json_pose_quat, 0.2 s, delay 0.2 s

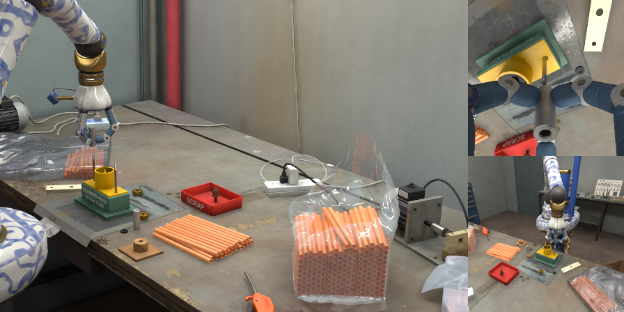R 483 254 153, -1 0 -100, 86 51 0, 10, tips 0 -14 132, 11 6 132, -11 6 132. Base. Camera -387 -1312 718, 61 72 -32, 77 -64 2
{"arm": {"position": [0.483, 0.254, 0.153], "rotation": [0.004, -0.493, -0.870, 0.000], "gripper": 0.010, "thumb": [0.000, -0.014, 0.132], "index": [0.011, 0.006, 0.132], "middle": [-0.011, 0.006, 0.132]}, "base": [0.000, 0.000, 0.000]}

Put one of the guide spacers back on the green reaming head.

{"arm": {"position": [0.482, 0.253, 0.142], "gripper": 0.000, "thumb": [0.000, -0.008, 0.129], "index": [0.003, 0.001, 0.126], "middle": [-0.003, 0.002, 0.126]}}
